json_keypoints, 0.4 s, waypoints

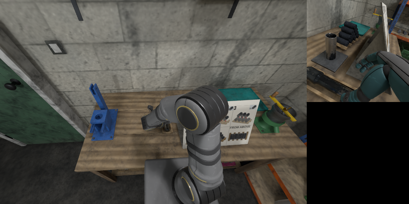R 402 56 133, 51 0 -86, 1 -100 0, 60, tips 13 3 104, 18 75 105, 3 75 105. Base. Head -3 50. Camera 16 155 761, 64 -3 -77, -5 -100 0
{"arm": {"points": [340.4, 55.3, 236.7, 401.2, 95.7, 133.4, 402.0, 16.0, 133.5], "thumb": [12.9, 3.1, 104.2], "index": [17.7, 75.4, 105.0], "middle": [3.2, 75.5, 104.9]}, "base": [0.0, 0.0, 0.000], "head": [-0.051, 0.872]}

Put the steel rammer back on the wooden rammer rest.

{"arm": {"points": [336.5, 64.0, 258.8, 404.7, 104.2, 160.2, 405.6, 24.7, 160.5], "thumb": [12.6, 2.2, 104.6], "index": [17.7, 75.2, 105.0], "middle": [3.9, 75.1, 104.7]}, "base": [0.0, 0.5, 0.000], "head": [-0.050, 0.871]}
